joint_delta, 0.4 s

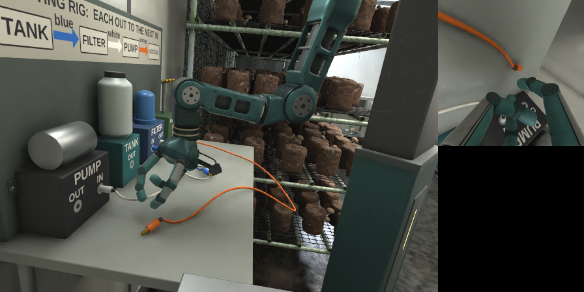R joints -64 8 92 0 -100 -37, 211 402 47, -13 62 -77, -15 76 63, 32, tips 0 30 106, 19 11 152, -19 11 153. Torso joints 811. Base. Camera -246 669 333, 69 -67 -28, -68 -73 9

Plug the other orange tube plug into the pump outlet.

R488506493492494508499t500499500i499500499m500500499 B500500500
